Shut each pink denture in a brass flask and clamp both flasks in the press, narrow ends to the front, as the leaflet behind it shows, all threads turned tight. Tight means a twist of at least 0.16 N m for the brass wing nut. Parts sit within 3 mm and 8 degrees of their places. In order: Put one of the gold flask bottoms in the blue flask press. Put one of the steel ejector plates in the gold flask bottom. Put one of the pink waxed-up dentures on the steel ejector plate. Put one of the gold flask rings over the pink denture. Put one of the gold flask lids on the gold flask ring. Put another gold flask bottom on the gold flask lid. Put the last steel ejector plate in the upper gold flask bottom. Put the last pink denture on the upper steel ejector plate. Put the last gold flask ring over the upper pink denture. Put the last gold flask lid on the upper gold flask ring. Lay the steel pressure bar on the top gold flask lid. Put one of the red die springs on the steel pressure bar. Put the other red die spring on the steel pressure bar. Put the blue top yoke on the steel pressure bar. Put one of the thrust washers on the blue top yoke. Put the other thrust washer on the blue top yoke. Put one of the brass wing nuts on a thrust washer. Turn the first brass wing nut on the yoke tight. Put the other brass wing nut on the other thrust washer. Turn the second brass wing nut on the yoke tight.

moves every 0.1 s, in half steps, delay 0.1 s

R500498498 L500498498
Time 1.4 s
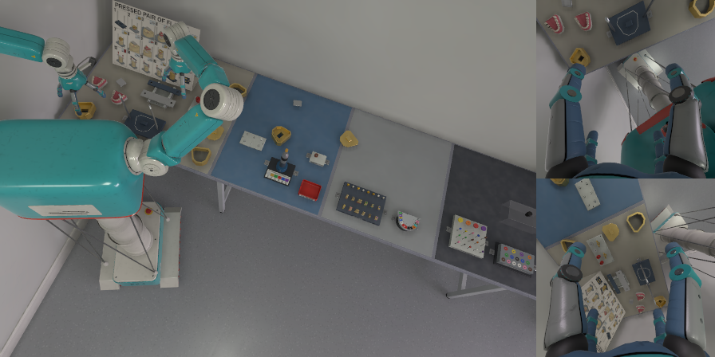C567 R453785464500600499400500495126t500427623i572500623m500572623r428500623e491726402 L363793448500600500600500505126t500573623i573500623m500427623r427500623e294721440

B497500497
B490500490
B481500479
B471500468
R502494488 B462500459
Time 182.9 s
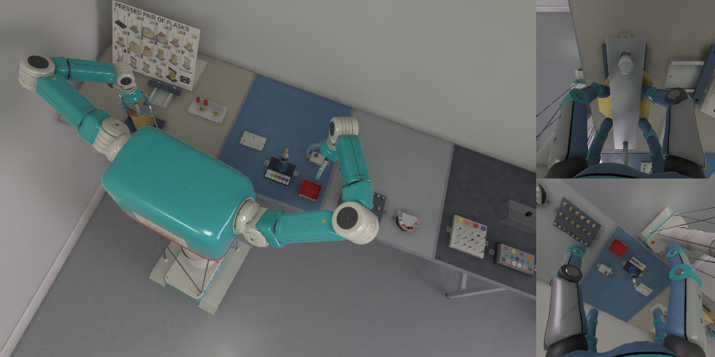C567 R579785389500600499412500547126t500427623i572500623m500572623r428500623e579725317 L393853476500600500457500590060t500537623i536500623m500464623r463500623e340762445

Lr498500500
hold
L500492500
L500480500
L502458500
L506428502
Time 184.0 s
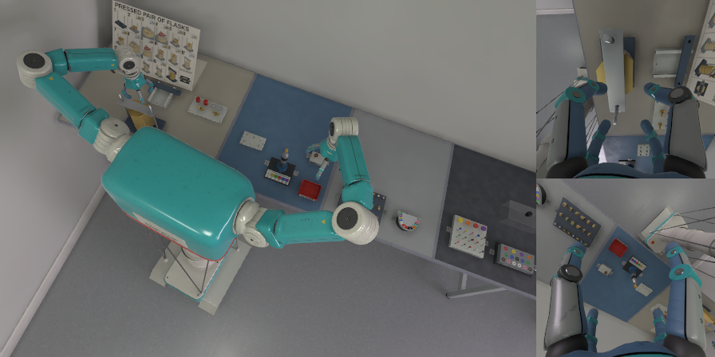C567 R579785389500600499412500547126t500427623i572500623m500572623r428500623e579725317 L401833481500600500462500592069t500541623i541500623m500459623r459500623e342759447

L602554557500564500500
L600566555500582498500e593562575
L594570551502592498500
L592572551502592498500
L594576551502586498500
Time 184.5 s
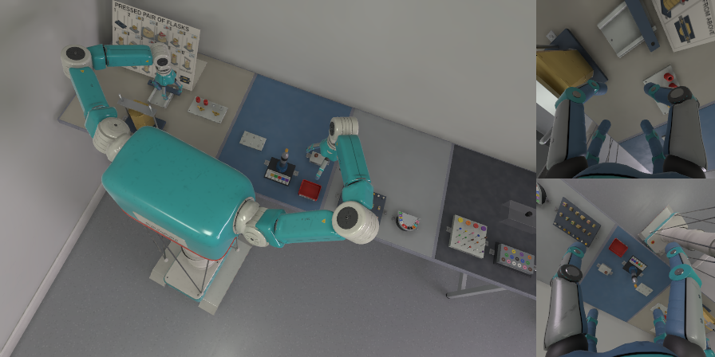C567 R579785389500600499412500547126t500427623i572500623m500572623r428500623e579725317 L428847496499600499523501597069t500541623i541500623m500459623r459500623e365776468

L590576549502572498500
L578572543502552500500
L560564534502534500500
L538548520502520498500
L518532510502510498500
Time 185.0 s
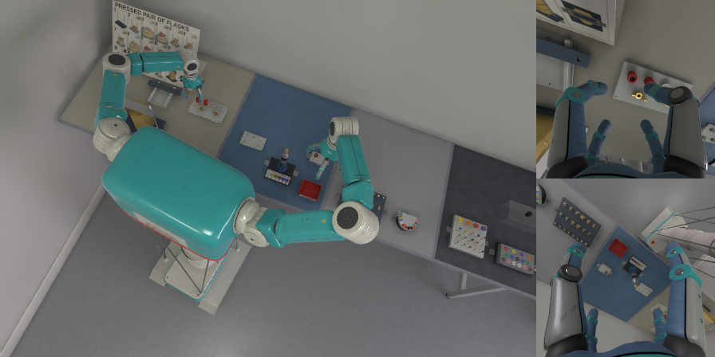C567 R579785389500600499412500547126t500427623i572500623m500572623r428500623e579725317 L450868509499600499573502568069t500541623i541500623m500459623r459500623e392792475

L506514504
hold
hold
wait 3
L498498500
hold
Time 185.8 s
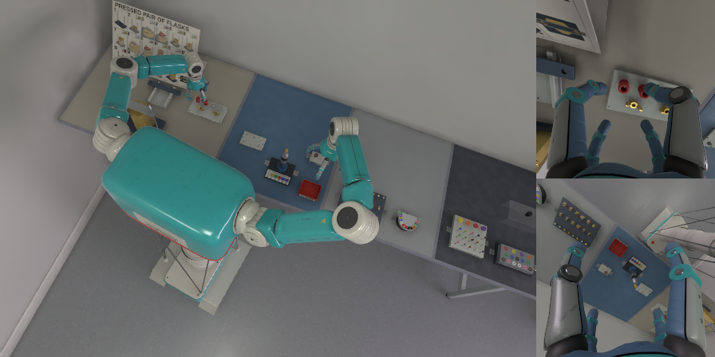C567 R579785389500600499412500547126t500427623i572500623m500572623r428500623e579725317 L453872510500600500576500564069t500541623i541500623m500459623r459500623e396794474

hold
hold
L498508506500524500500t500493500i493500500m500508500r508500500
L496520512500546500500t500488500i488500500m500512500r512500500
L498532510500538500500t500488500i488500500m500512500r512500500
L498536504500520500500t500489500i488500500m500511500r511500500
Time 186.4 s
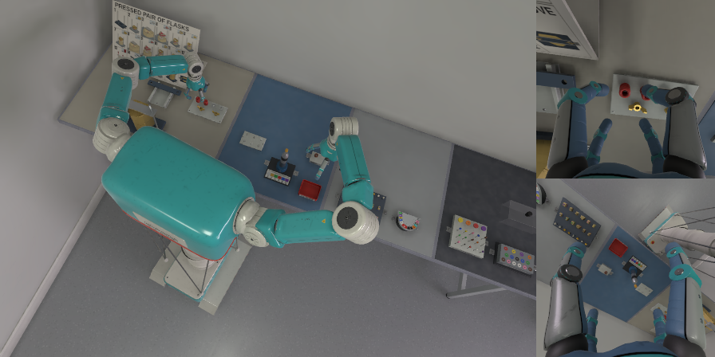C567 R579785389500600499412500547126t500427623i572500623m500572623r428500623e579725317 L452874512499600500586501551057t500535623i536500623m500464623r464500623e397796474

L498534500500508500500t500495499i491500498m500509498r509500498
L500528498t500498500i498500500m500503500r503500500
L500520498t500496499i494500498m500507498r507500498
L500514498t500488495i483500493m500517493r517500493
L498506498t500498499i497500499m500503499r504500499
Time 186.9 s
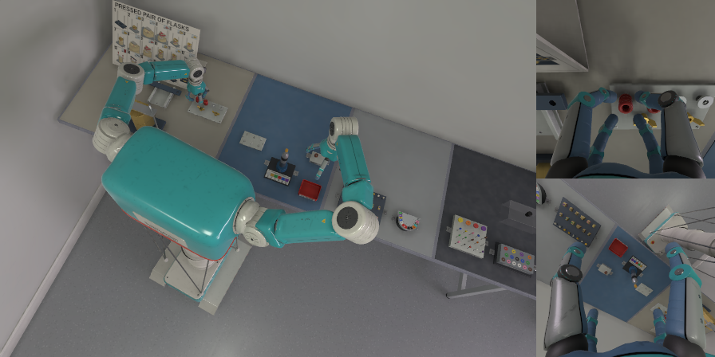C567 R579785389500600499412500547126t500427623i572500623m500572623r428500623e579725317 L452883513499600499590501543036t500525623i525500622m500476622r476500623e401801473

Lt500494498i490500497m500510496r510500496
Lt500506503i509500504m500490504r490500504
L500498500m500491504
Li509500504r490500504
Lt500502501i504500501m500496501r496500501
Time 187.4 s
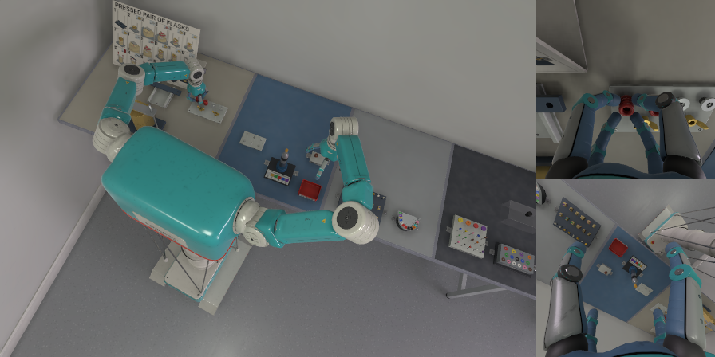C567 R579785389500600499412500547126t500427623i572500623m500572623r428500623e579725317 L452885513499600499590501543032t500523622i523500623m500478623r477500623e401801472

Lt500497501i496500500m500504500r504500500
Lt500496501i494500500m500505500r506500500
Lt500495500m500505500r506500500
Lt500494500i494500500m500505500r506500500
Lt500494500i494500500m500505500r506500500
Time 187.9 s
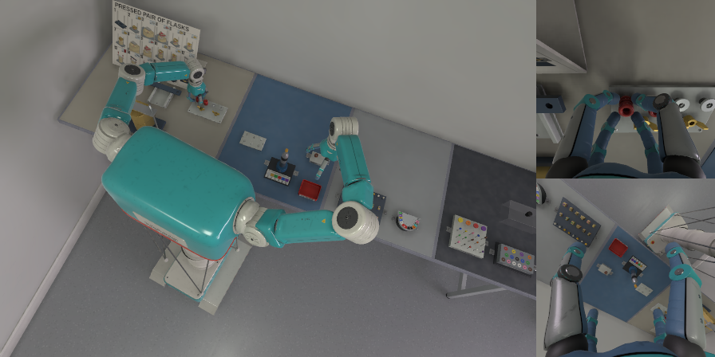C567 R579785389500600499412500547126t500427623i572500623m500572623r428500623e579725317 L452885513499600499590501543026t500519623i520500624m500480623r480500624e401801472

Lt500495500i494500500m500505500r506500500
Lt500494500i494500500m500506500r506500500
Lt500498499i496500498m500503499r504500498
Lt500495497i491500495m500508496r508500495
Lt500491494i487500492m500513492r513500492
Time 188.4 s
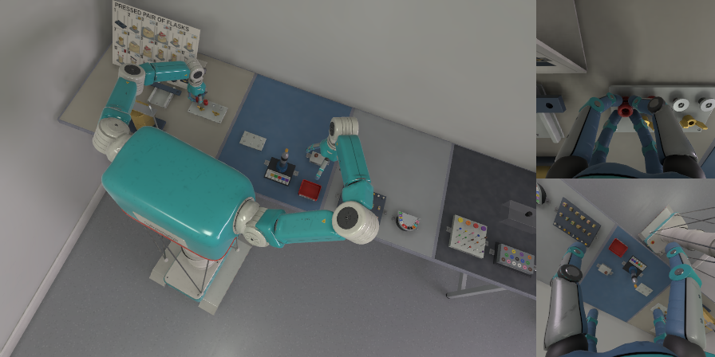C567 R579785389500600499412500547126t500427623i572500623m500572623r428500623e579725317 L452884513499600500590501543018t500515624i515500624m500484624r485500624e401801473

L498496498t500490494i485500492m500514492r514500492
L500484498t500491495i486500493m500513493
L498466498
L490436496r513500494
L478410492
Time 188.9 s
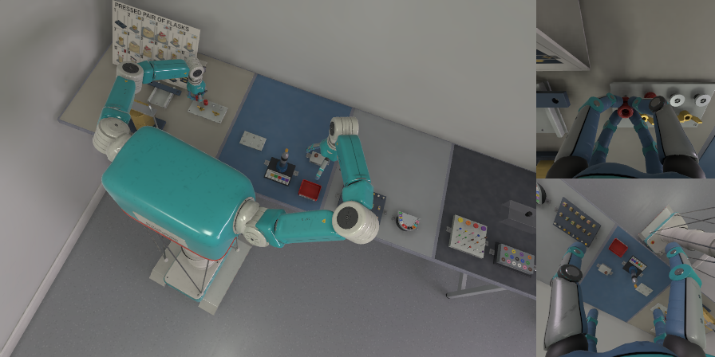C567 R579785389500600499412500547126t500427623i572500623m500572623r428500623e579725317 L452880512499600499590501543015t500514623i514500623m500485623r486500623e400800473

L456392484
L432388471
L412398463
L398412459
L390426455
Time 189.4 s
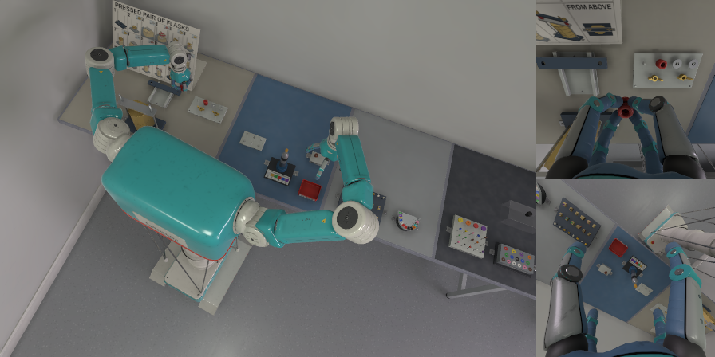C567 R579785389500600499412500547126t500427623i572500623m500572623r428500623e579725317 L435853506500600500590500543015t500514623i514500623m500485623r486500623e378783473

L384432453
L380438451
L380440451
L380442451
L382444451
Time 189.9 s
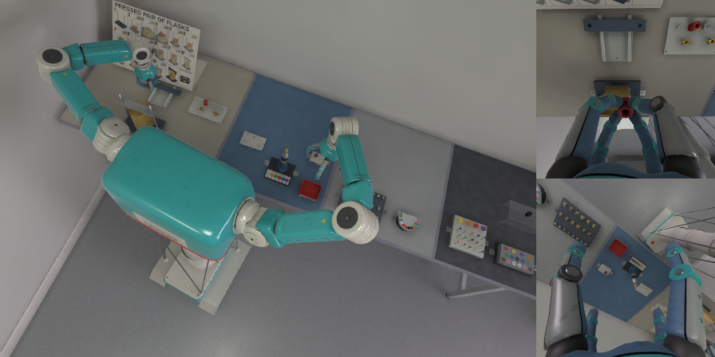C567 R579785389500600499412500547126t500427623i572500623m500572623r428500623e579725317 L404836493499600500590501543015t500514623i514500623m500485623r486500623e350766456

L390452455500500500500
L400462459
L426482471
L452500482
L478504492
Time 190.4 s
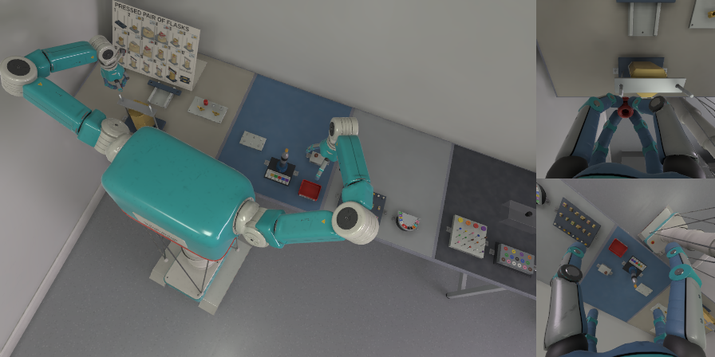C567 R579785389500600499412500547126t500427623i572500623m500572623r428500623e579725317 L379827483500600500590500543015t500514623i514500623m500485623r486500623e336750432

hold
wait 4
L500498500
hold
hold
L500514498
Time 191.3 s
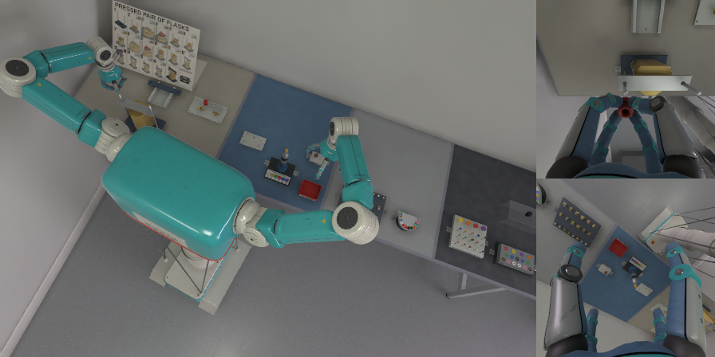C567 R579785389500600499412500547126t500427623i572500623m500572623r428500623e579725317 L378828482499600500590501543015t500514623i514500623m500485623r486500623e335749430

L500526498
L500526496
L500516496
L500510498
L500508500
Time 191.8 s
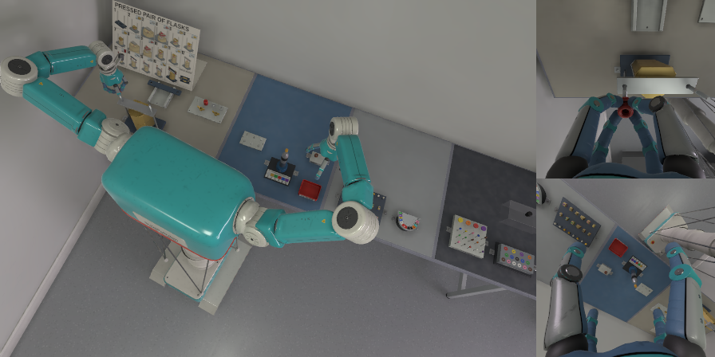C567 R579785389500600499412500547126t500427623i572500623m500572623r428500623e579725317 L378833482499600500590501543015t500514623i514500623m500485623r486500623e336751432

L500506500
L500506498
L500508498
L500508498
hold
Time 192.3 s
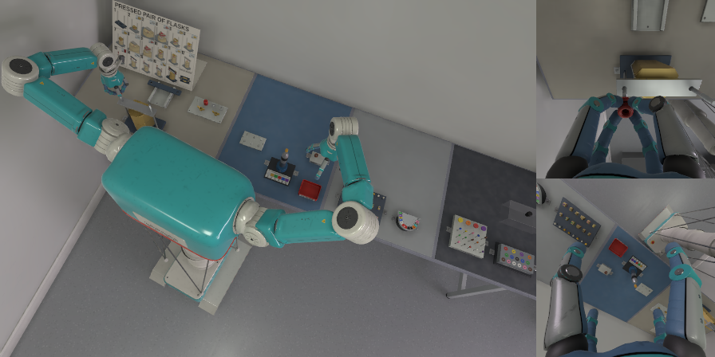C567 R579785389500600499412500547126t500427623i572500623m500572623r428500623e579725317 L378836482499600500590501543015t500514623i514500623m500485623r486500623e336752433

hold
hold
hold
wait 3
L500500498
L500504498
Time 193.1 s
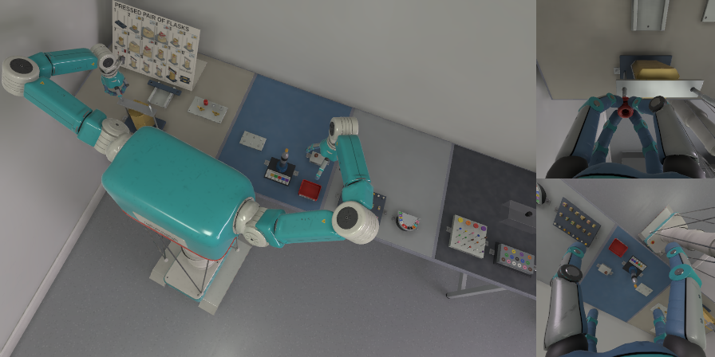C567 R579785389500600499412500547126t500427623i572500623m500572623r428500623e579725317 L378837482499600500590501543015t500514623i514500623m500485623r486500623e336752433

L500508496
L498510496
L500510498
L500508498
L500508498
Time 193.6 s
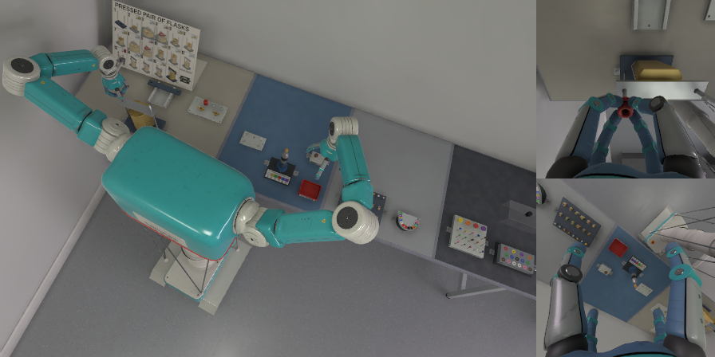C567 R579785389500600499412500547126t500427623i572500623m500572623r428500623e579725317 L378839482499600500590501543015t500514623i514500623m500485623r486500623e336753434

L500510498
L500510498
L500510498
L500512498
L500496498
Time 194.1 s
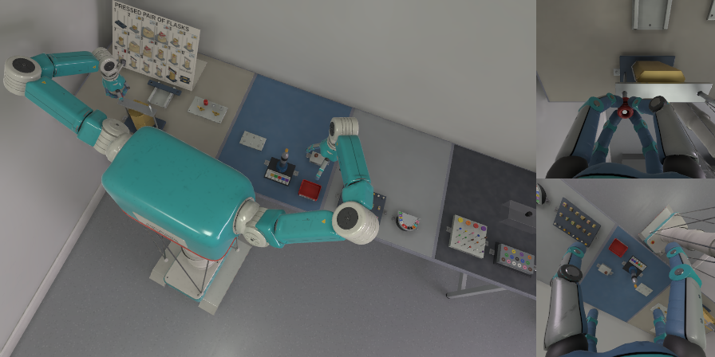C567 R579785389500600499412500547126t500427623i572500623m500572623r428500623e579725317 L378841482499600500590501543015t500513623i514500623m500485623r486500623e336753435

hold
hold
hold
hold
hold
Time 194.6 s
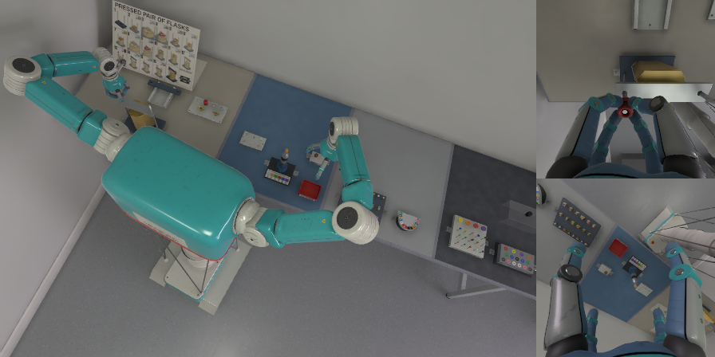C567 R579785389500600499412500547126t500427623i572500623m500572623r428500623e579725317 L378841482499600500590501543015t500514623i514500623m500485623r486500623e336753435

L500498498
hold
L500500498t500492497r513500493
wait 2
L502498496
hold
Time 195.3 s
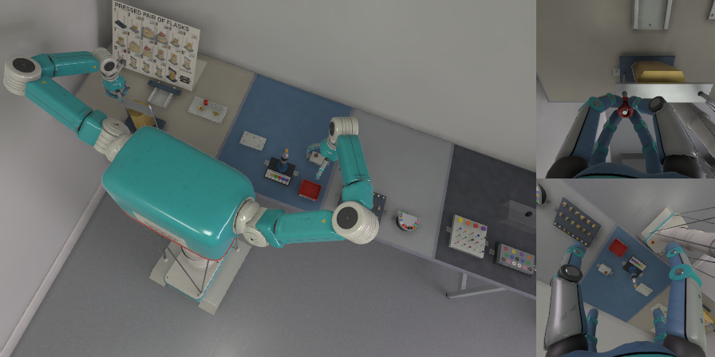C567 R579785389500600499412500547126t500427623i572500623m500572623r428500623e579725317 L378841482499600500590501543015t500514623i514500623m500485623r486500623e336753435

hold
L504498498
hold
hold
L502498498500502498500
hold
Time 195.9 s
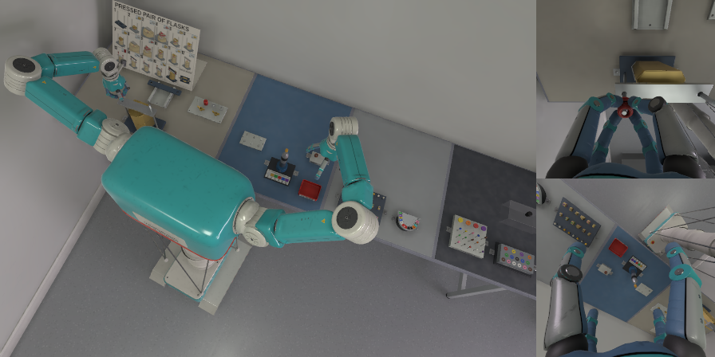C567 R579785389500600499412500547126t500427623i572500623m500572623r428500623e579725317 L378841482499600500590501543015t500514623i515500623m500485623r486500623e336754435

L500498498500500500500
L500498498500498500500
hold
hold
L500500498
L502504498
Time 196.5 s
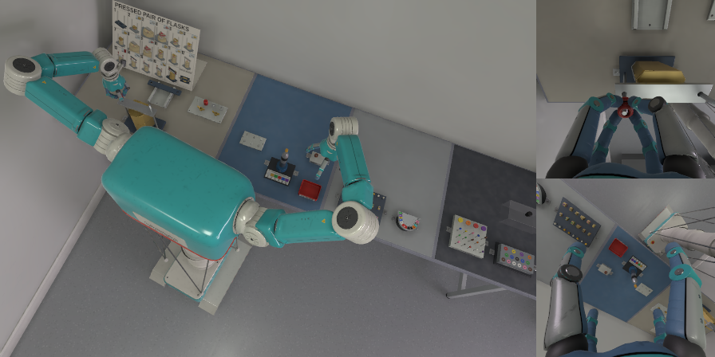C567 R579785389500600499412500547126t500427623i572500623m500572623r428500623e579725317 L378842482500600500590500543015t500514623i514500623m500485623r486500623e336753435

L502508498
L502508498
L502508498
L502510496
L500510496
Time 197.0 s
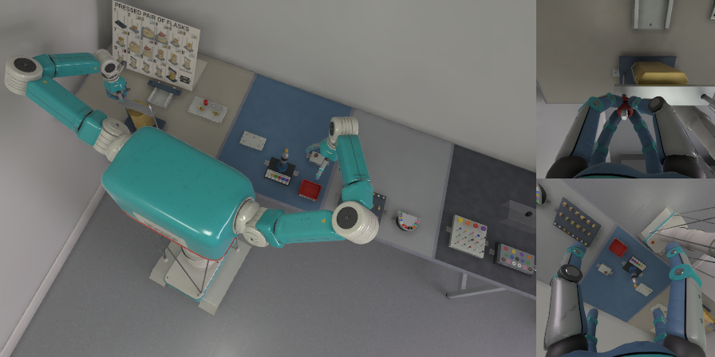C567 R579785389500600499412500547126t500427623i572500623m500572623r428500623e579725317 L378844482500600500590500543015t500514623i515500623m500485623r486500623e336754436

L502510496
L502510498
L502510498
L502506496
Lt500491495i486500492m501512494
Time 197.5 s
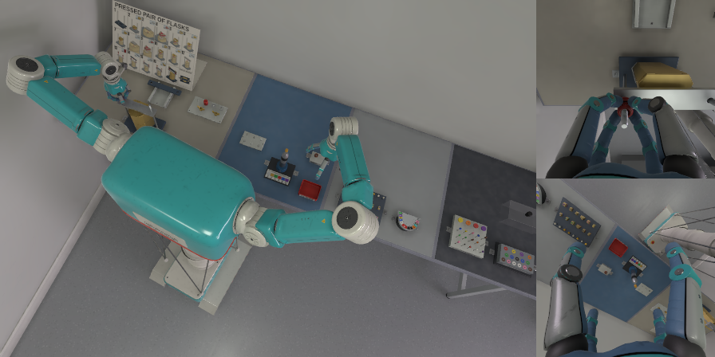C567 R579785389500600499412500547126t500427623i572500623m500572623r428500623e579725317 L378847482500600500590501543015t500514623i515500623m500485623r486500623e337756437

hold
hold
L500496498
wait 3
Lm501512494r512500494
Lm501512494
Lm501512494
Lm501512494
Lt500494497i490500495m501509496r509500496
Lt500498499i497500499m500503499r503500499
Lt500501500i501500500m500499500r499500500
Lt500502500i502500500m500498500r498500500
Lt500503500i503500500m500497500r497500500
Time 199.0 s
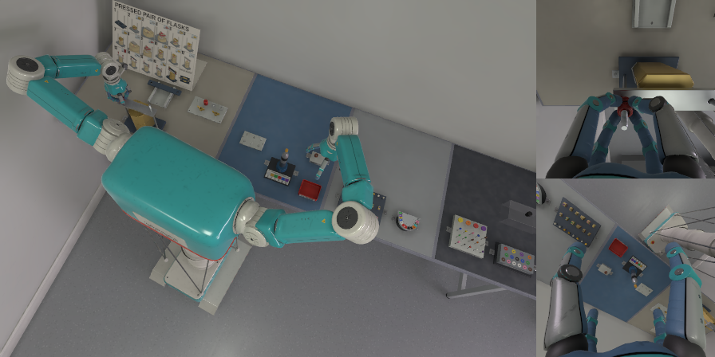C567 R579785389500600499412500547126t500427623i572500623m500572623r428500623e579725317 L378847482500600500590500543017t500515623i516500623m500484623r485500623e337756437

Lt500505500i504500500m500496500r495500500
L498498500t500508500i507500500m500493500r492500500
hold
Lm500496500
hold
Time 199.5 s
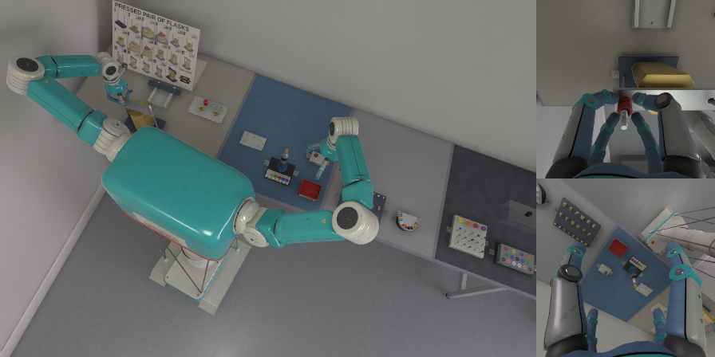C567 R579785389500600499412500547126t500427623i572500623m500572623r428500623e579725317 L378847482500600500590500543032t500523623i523500623m500478623r478500623e337756437

L500496500
L500488498
L502474498
L502448498
L504426500
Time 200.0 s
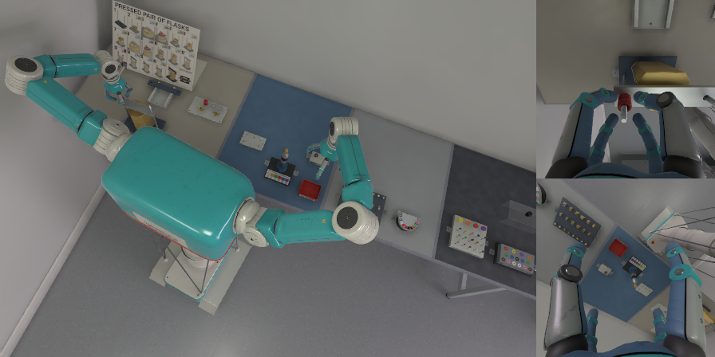C567 R579785389500600499412500547126t500427623i572500623m500572623r428500623e579725317 L378844481500600500590500543035t500524623i524500623m500476623r476500623e336755436

L516420504
L536430510
L562470518498502500500
L584510527498504500500
L598540533500504500500
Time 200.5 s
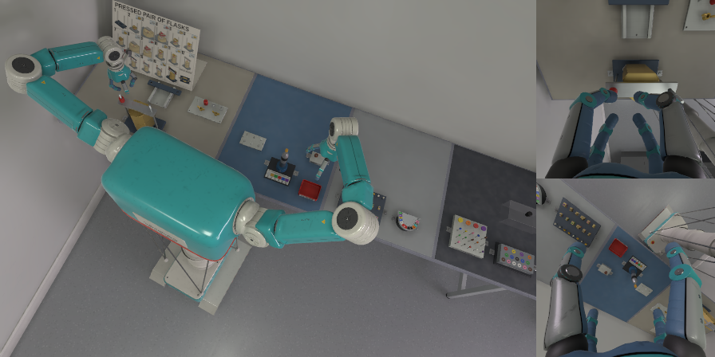C567 R579785389500600499412500547126t500427623i572500623m500572623r428500623e579725317 L388830484500600499591501542035t500524623i524500623m500476623r476500623e337753436

L606554533500504500500
L608560531500506500500
L606560531502508500500e573568577
L606562531502508500500e585562573
L606560531500506500500e592560561
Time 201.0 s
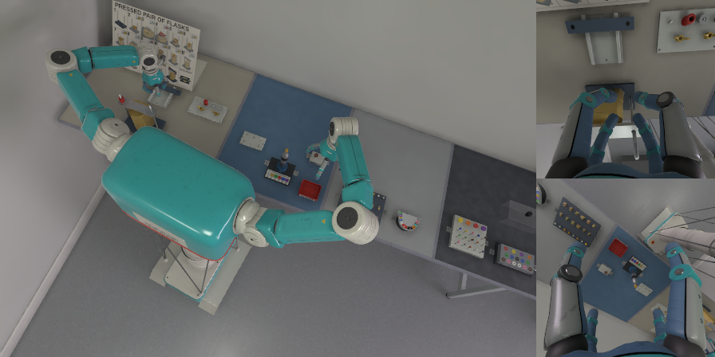C567 R579785389500600499412500547126t500427623i572500623m500572623r428500623e579725317 L416845494499600499593501537035t500524623i524500623m500476623r476500623e353772460

L606558531500506500500
L606558531502506500500
L606560531502506498500
L602558529
L592552525502504500500
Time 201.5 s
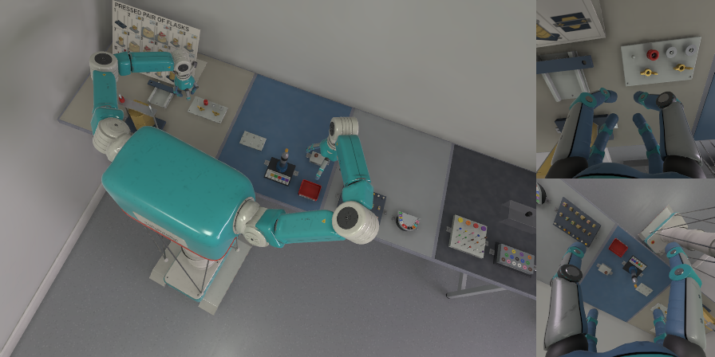C567 R579785389500600499412500547126t500427623i572500623m500572623r428500623e579725317 L445862503499600499595501532035t500524623i524500623m500476623r476500623e380788473

L580542523
L558530516
L538520510
L516508504500500498500
L504500500
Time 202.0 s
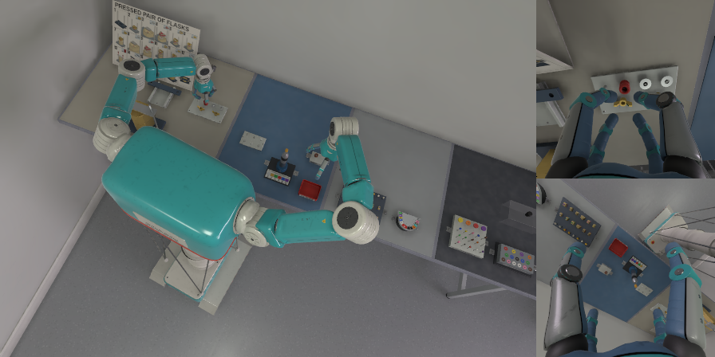C567 R579785389500600499412500547126t500427623i572500623m500572623r428500623e579725317 L462872508499600500595501531035t500524623i524500623m500476623r476500623e402797474

hold
hold
L498518504
L496538510
L498546506
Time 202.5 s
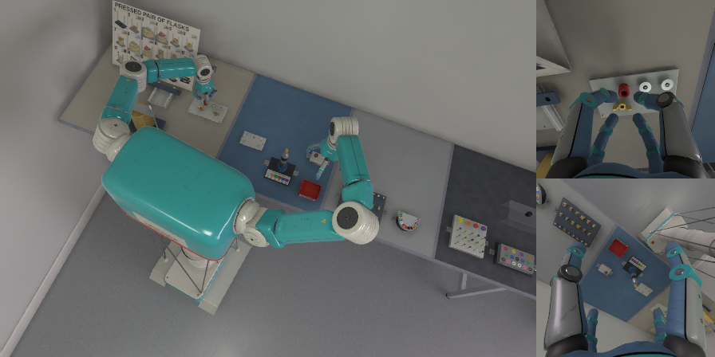C567 R579785389500600499412500547126t500427623i572500623m500572623r428500623e579725317 L462875509500600499595501531035t500524623i524500623m500476623r476500623e403798474

L500542502
L500534498
L498522498
L498510498
hold
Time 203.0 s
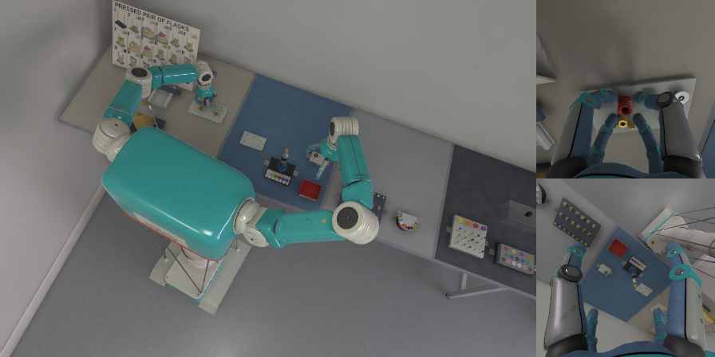C567 R579785389500600499412500547126t500427623i572500623m500572623r428500623e579725317 L462884509500600499595501531035t500524623i524500623m500476623r476500623e407804471

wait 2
Lt500495500i494500500m500505500r505500500
hold
Lt500495500i494500500m500505500r505500500
Lt500495500i494500500m500505500r505500500
Lt500495500i494500500m500505500r505500500
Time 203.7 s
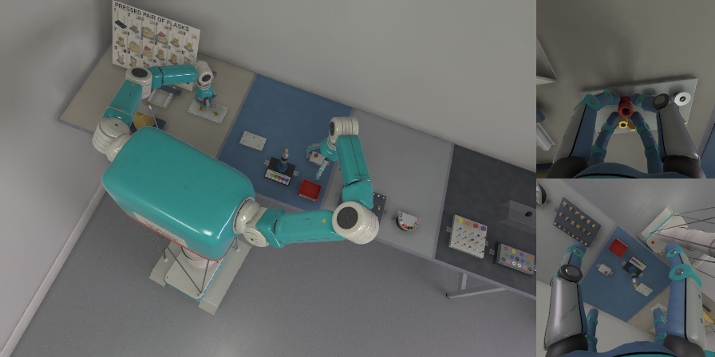C567 R579785389500600499412500547126t500427623i572500623m500572623r428500623e579725317 L462885510500600499595501531025t500519623i519500624m500481623r481500623e407804471

Lt500495500i494500500m500505500r505500500
Lt500495500i494500500m500505500r506500500
Lt500498499i496500498m500503499r503500499
Lt500495497i491500495m500508496r508500496
Lt500492495i487500492m500513493r513500492
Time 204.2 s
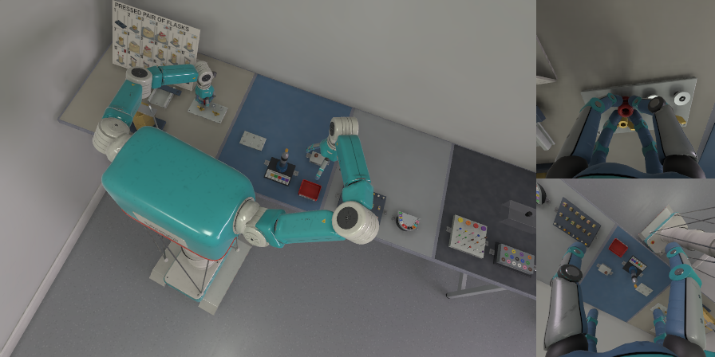C567 R579785389500600499412500547126t500427623i572500623m500572623r428500623e579725317 L462884510500600499595501531017t500515624i515500624m500484624r484500624e407804471

L500490498t500491495i485500492m500513493r514500492
L500476498i486500493
L494450496
L486420490
L472396480500498500500
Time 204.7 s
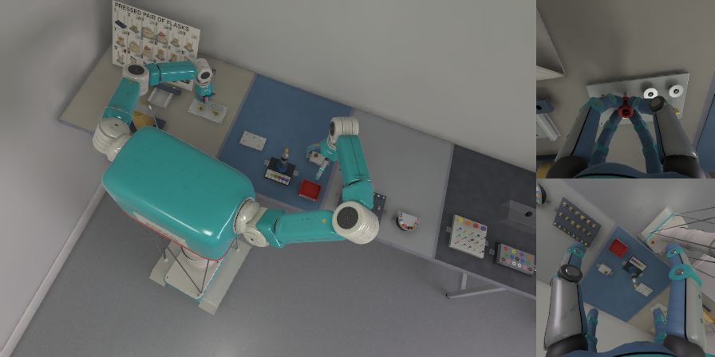C567 R579785389500600499412500547126t500427623i572500623m500572623r428500623e579725317 L461877509500600499595501531015t500514623i514500623m500485623r486500623e405801472

L452388466500496500500
L434392451500496500500
L418404439500494500500
L411418431498492500500
L403428427498490500500
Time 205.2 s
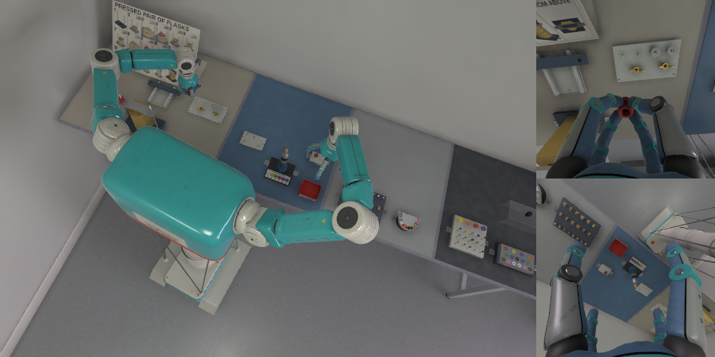C567 R579785389500600499412500547126t500427623i572500623m500572623r428500623e579725317 L445850497500600501594500535015t500514623i514500623m500485623r486500623e382785474

L401434425498490500500
L399436425498492502500
L403442429498494502500
L413446433498494500500
L430456445
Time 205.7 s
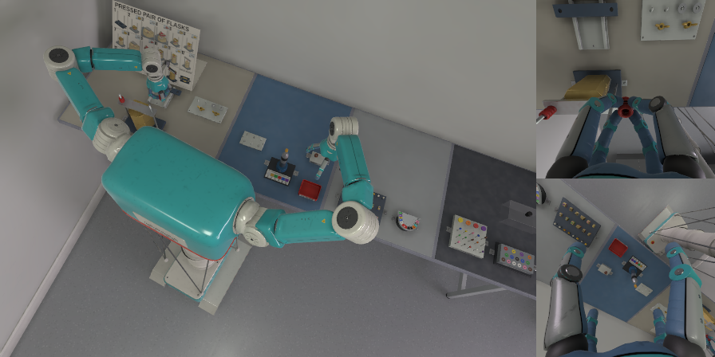C567 R579785389500600499412500547126t500427623i572500623m500572623r428500623e579725317 L419834478499600500591500541015t500514623i514500623m500485623r486500623e354769460

L448468462
L470480478
hold
hold
L500498500
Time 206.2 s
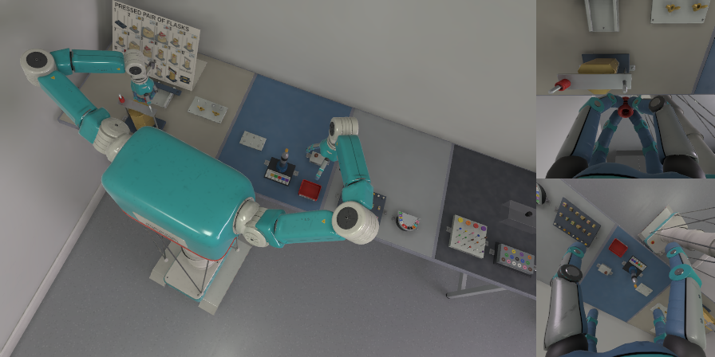C567 R579785389500600499412500547126t500427623i572500623m500572623r428500623e579725317 L410828470500600500591500542015t500514623i514500623m500485623r486500623e343760448

hold
L498506500
L500520502
L500524502
L500520502
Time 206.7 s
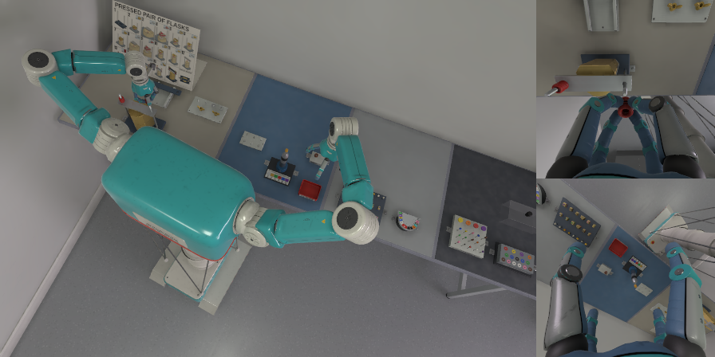C567 R579785389500600499412500547126t500427623i572500623m500572623r428500623e579725317 L410831471500600499591501542015t500514623i514500623m500485623r486500623e344761449

L500514500
L500508500
L500506500
L498506498
L498506498
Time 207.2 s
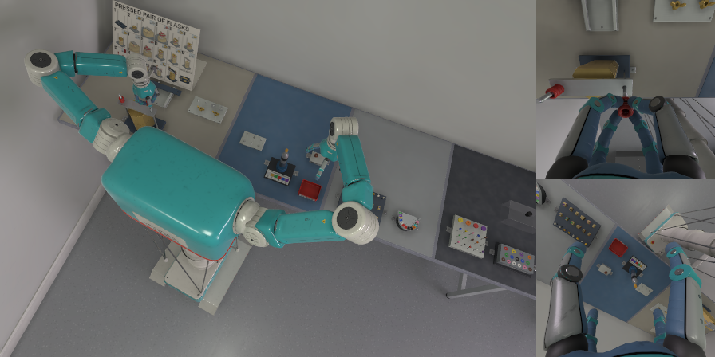C567 R579785389500600499412500547126t500427623i572500623m500572623r428500623e579725317 L410835471500600499591501542015t500514623i514500623m500485623r486500623e344763450

L500508498
L500506500
hold
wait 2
L500500498
L502504496
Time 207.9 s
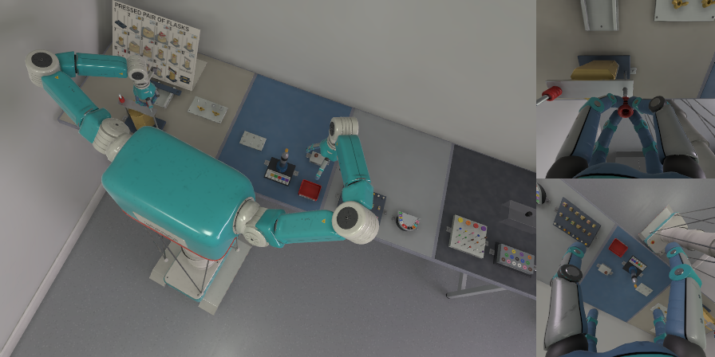C567 R579785389500600499412500547126t500427623i572500623m500572623r428500623e579725317 L410836471500600499591501542015t500514623i514500623m500485623r486500623e344763450

L502508496
L500508498
L500510498
L500510498
L500508500
